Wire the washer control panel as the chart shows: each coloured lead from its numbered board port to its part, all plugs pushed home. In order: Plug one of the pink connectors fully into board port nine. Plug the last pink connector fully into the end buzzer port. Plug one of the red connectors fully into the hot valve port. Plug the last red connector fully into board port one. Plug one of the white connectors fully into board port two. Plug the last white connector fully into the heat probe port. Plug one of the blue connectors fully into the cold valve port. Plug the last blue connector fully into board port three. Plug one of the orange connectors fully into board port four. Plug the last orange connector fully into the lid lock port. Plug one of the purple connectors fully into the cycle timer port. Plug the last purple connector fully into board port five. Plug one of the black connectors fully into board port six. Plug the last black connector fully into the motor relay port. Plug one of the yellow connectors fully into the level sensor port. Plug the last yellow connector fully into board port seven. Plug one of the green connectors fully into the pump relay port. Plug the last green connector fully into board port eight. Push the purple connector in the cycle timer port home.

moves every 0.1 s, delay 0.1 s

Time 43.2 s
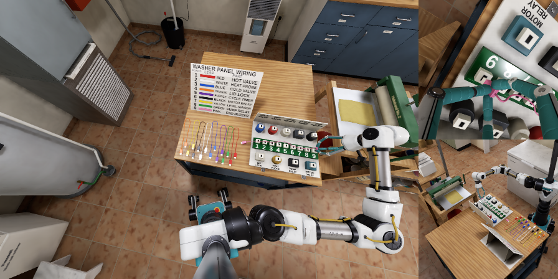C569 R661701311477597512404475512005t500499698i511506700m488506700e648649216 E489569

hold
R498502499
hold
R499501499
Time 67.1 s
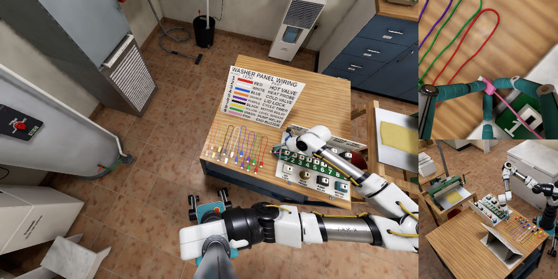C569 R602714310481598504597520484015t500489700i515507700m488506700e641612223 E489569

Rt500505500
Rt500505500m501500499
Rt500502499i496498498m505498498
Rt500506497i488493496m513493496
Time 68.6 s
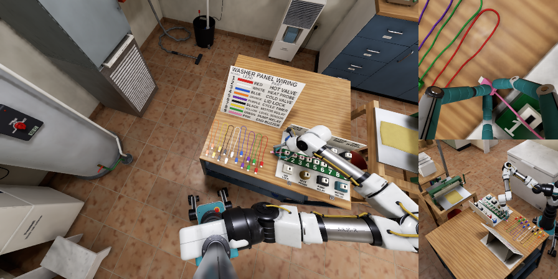C569 R603714310480598504597520484007t500499697i514506700m489505700e641612223 E489569

R499495499t500497499i501501499m499501499
R500494499t500497500i502501499m498501499
R501492499t500487501i506504499m494504499
R503489499t500481502i511507500m490507500
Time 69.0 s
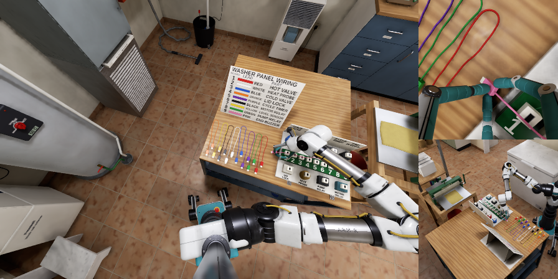C569 R603713310481598504597520484012t500495697i516507699m487506699e641612223 E489569

R504487498t500481502i511507501m490507501
R504487498t500488501i506504500m494505500
R503491498i500501500
hold
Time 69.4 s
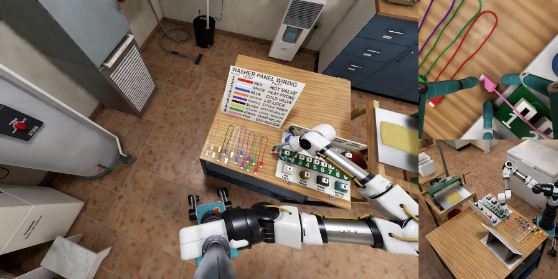C569 R604710310481598504597520484043t500474699i527515700m476513700e640611221 E489569

hold
R499498499
Ri499500500
hold
R499500499t500504500i496498500m504498500
R498502499500501500500
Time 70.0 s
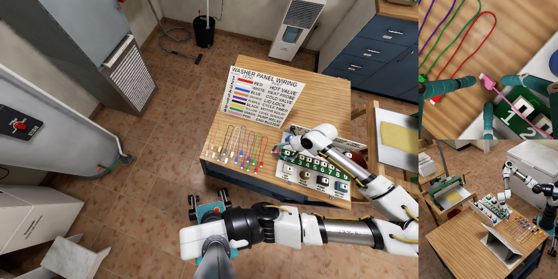C569 R604709310481598504597520484043t500472699i524514699m476514699e640610221 E489569

R496506500t500504500i496498500m504498500
R494508501500502499500t500504500i496498500m504498500
R494510501500502499500t500504500i496498500m504498500
R496510500t500504500i497498500m503498500
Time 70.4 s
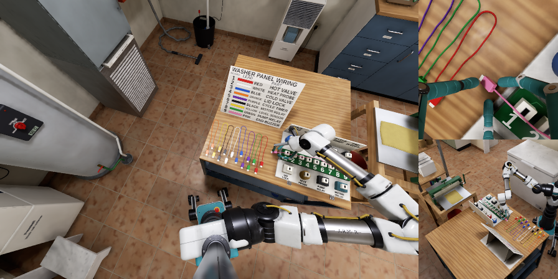C569 R604711310481598504596520482031t500478699i519511699m481511699e640611222 E489569

R498508499t500504500i497498500m503498500
R499506499t500504500i497498500m503498500
Rt500504500i497498500m503498500
Rt500504500i497498500m503498500
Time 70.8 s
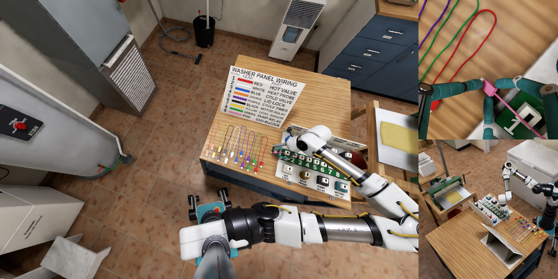C569 R603714310481598504596519481022t500483699i515509699m485509699e640611223 E489569

Rt500504500i497498500m503498500
Rt500504500i496498500m504498500
Rt500504500i500501500m500501500
Rt500504500i501501500m499501500
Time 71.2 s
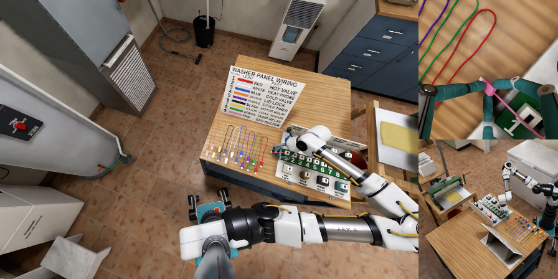C569 R603714310481598504596519481015t500489699i513507700m487507700e641611223 E489569

Rt500504501
Rt500504500
Rt500505500
Rt500503499i496498499m504498499
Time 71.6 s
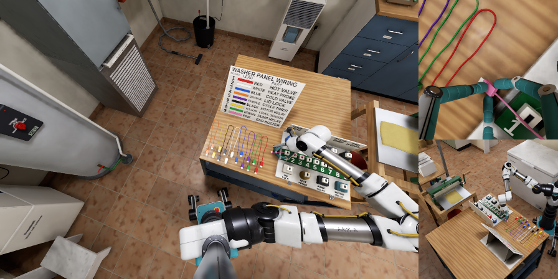C569 R603714310481598504596519481014t500494700i515508700m486508700e641611223 E489569

Rt500507497i489493496m511494496
Rt500512495i482489493m518489493
Rt500513494i481490492m519490492
Ri481491493
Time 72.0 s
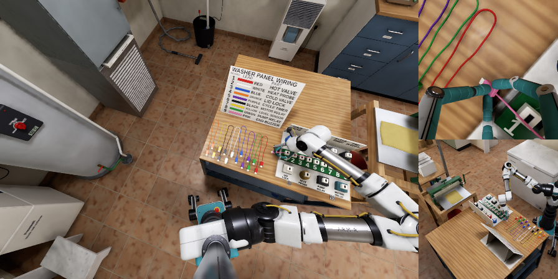C569 R603714310481598504596519481006t500498698i512505699m488505699e641611223 E489569

Rt500510496m519492492
Rt500508497i480492492
Rt500507498m520491492
hold
Rt500506498m519492492
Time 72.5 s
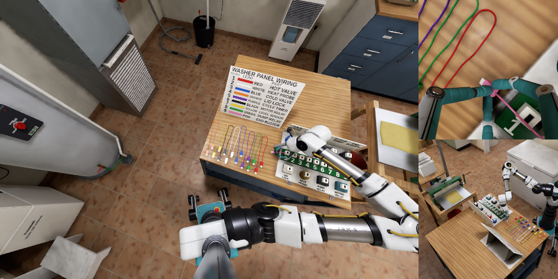C569 R603714310481598504596519481005t500501696i512506699m488506699e641611223 E489569

R499499499t500503499i491496497m509496497
R499498499t500500499i500500501m499500500
R499497499t500499500i501501500
R499496499t500498500i501501500m499501500
R499495499t500497500i501501499m499501499
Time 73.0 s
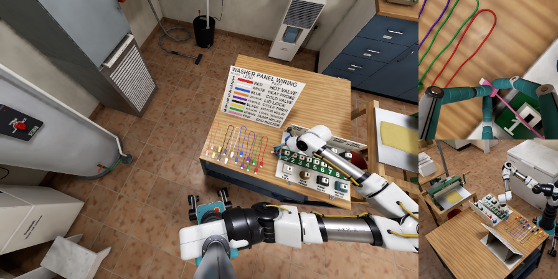C569 R603714310481598504596519481008t500500696i514507700m486506699e641611223 E489569

R500494499t500496500i502501499m498502499
R501493499t500485502i507505500m493505500
R502490499t500479503i512508501m488508501
R504488498t500480502
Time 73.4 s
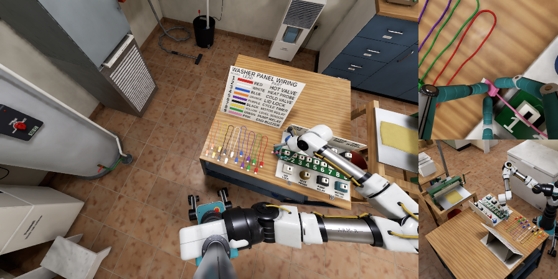C569 R603712310481598504596519481022t500489698i518510699m482510699e640611223 E489569

R504487498t500488501i505503500m495504500
R504489498i500500499m500501500
hold
Ri499500500
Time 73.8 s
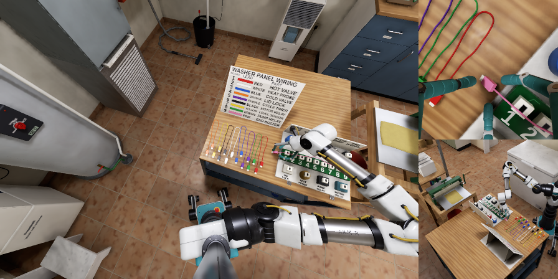C569 R605709310481598504596519481044t500473699i525514699m475515699e640610221 E489569

hold
Rt500499500
hold
Rt500503500i497499500m502498500
R498501499500500499500t500504500i496498500m504498500
R497504499t500504500i496498500m504498500
R495508499499501498500t500504500i496497500m504498500
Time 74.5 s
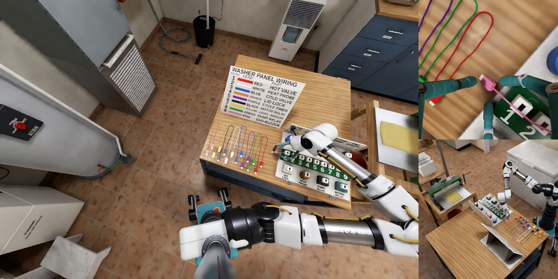C569 R605709310482598504596519481039t500475699i522513699m477513699e640610221 E489569

R495510500499501498500t500504500i496497500m503498500
R496511499t500504500i496497500m503498500
R497510499t500504500i496498500m503498500
R498507499t500504500i496498500m503498500
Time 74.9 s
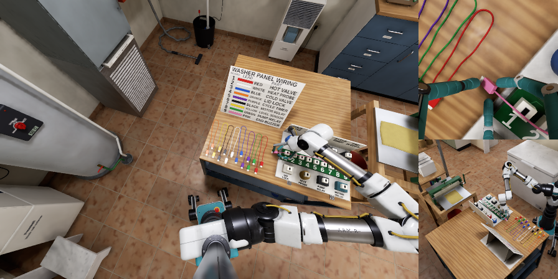C569 R604712310483599503597517480028t500479699i517510699m482511699e640610223 E489569

Rt500504500i496498500m503498500
R499501499t500504500i496498500m503498500
Rt500504500i496498500m503498500
Rt500504500i496498500m504498500
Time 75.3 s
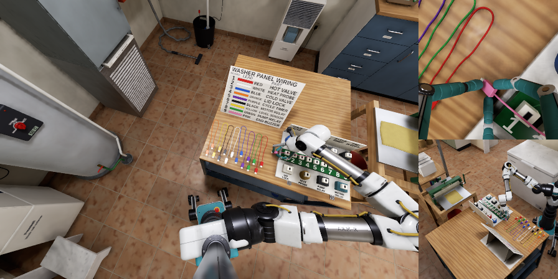C569 R604714310484599503597517480019t500485699i513507699m485509699e640611224 E489569

Rt500504500i501500500m500501500
Rt500504501i501501500m499501500
Rt500504501
Rt500505500
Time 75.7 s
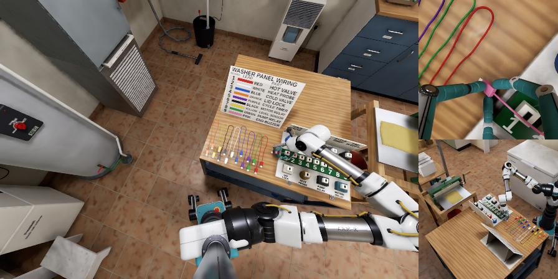C569 R604714310484599503597517480015t500490699i513507700m485509700e640610224 E489569

Rt500506500
Rt500504498i494497498m505497498
Rt500509496i486492495m513492495
Rt500513494i480488492m520489493
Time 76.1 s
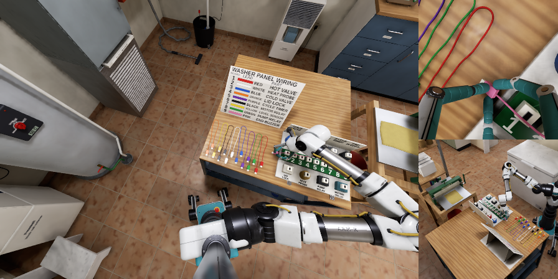C569 R604714310484599503597517480011t500496700i512507700m485508699e640610224 E489569

Rt500512495i480490492m520490493
hold
hold
R499498499t500506498i486494495m514494495
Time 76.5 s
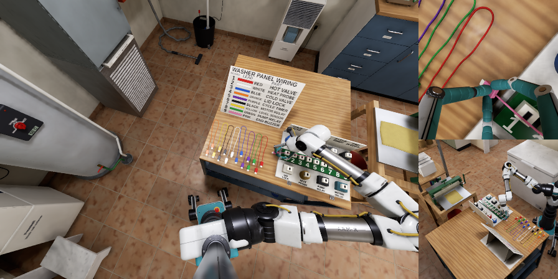C569 R604714310484599503597517480004t500500697i511505699m487506699e640610224 E489569

R499497499t500502500i496498499m504498499
Rt500499500i501500500m499500500
R499496499t500498500i501501500m499501500
R499495499t500498500i501501500m499501500
